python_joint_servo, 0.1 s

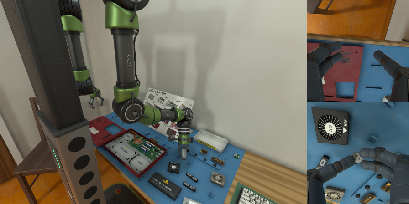R joints 14 -9 82 -31 -99 -50, 312 -338 44, -1 0 -100, 79 62 -1, 7, tips 0 -13 129, 12 11 130, -12 11 131. L joints 67 -13 97 39 -71 104, 266 490 108, 0 0 -100, 100 0 0, 57, tips 0 38 146, 12 -37 147, -12 -36 147. Torso joints 838. Base. Camera -245 -623 652, 68 61 -41, 67 -74 0
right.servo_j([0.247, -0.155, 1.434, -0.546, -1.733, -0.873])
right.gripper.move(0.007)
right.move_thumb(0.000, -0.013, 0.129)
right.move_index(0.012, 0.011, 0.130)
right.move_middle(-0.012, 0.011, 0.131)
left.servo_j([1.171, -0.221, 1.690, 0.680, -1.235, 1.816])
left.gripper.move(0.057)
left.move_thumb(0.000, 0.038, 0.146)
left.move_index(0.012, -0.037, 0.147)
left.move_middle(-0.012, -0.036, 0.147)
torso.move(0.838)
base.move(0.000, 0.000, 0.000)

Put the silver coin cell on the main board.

right.servo_j([0.113, -0.259, 1.564, -0.577, -1.712, -0.956])
right.gripper.move(0.000)
right.move_thumb(0.000, -0.011, 0.128)
right.move_index(0.012, 0.009, 0.129)
right.move_middle(-0.012, 0.009, 0.130)
left.move_index(0.012, -0.037, 0.146)
